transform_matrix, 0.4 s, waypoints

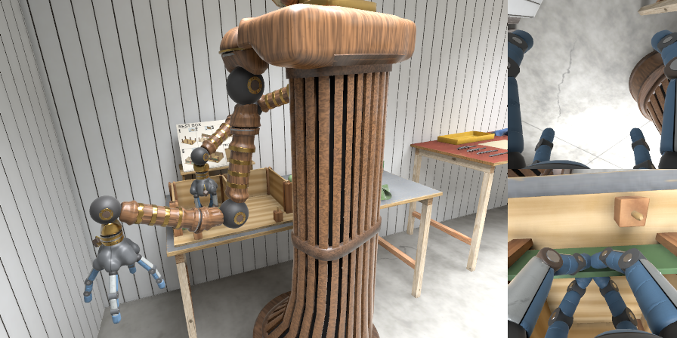R 433 270 97, 1 -1 -100, 93 36 1, 8, tips 0 -14 177, 12 -3 176, -2 14 177, -13 3 177. L 160 721 78, 0 0 -100, 89 -45 0, 195, tips 0 110 179, 110 0 179, 0 -110 179, -110 0 179. Base. Camera -696 828 683, 76 -58 -30, -62 -78 -7
right matrix: -0.362 0.932 0.013 0.433 0.932 0.362 -0.006 0.270 -0.010 0.010 -1.000 0.097; gripper: 0.008; thumb: 0.000 -0.014 0.177; index: 0.012 -0.003 0.176; middle: -0.002 0.014 0.177; ring: -0.013 0.003 0.177
left matrix: 0.453 0.891 0.000 0.160 0.891 -0.453 0.001 0.721 0.001 -0.001 -1.000 0.078; gripper: 0.195; thumb: 0.000 0.110 0.179; index: 0.110 0.000 0.179; middle: 0.000 -0.110 0.179; ring: -0.110 0.000 0.179
base: 0.000 0.000 0.000

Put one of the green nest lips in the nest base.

right matrix: -0.365 0.931 0.015 0.433 0.931 0.365 -0.004 0.270 -0.009 0.012 -1.000 0.088; gripper: 0.000; thumb: -0.007 0.014 0.156; index: -0.019 0.020 0.150; middle: 0.018 -0.025 0.142; ring: 0.026 -0.018 0.142
left matrix: 0.453 0.891 0.000 0.160 0.891 -0.453 0.003 0.721 0.002 -0.001 -1.000 0.078
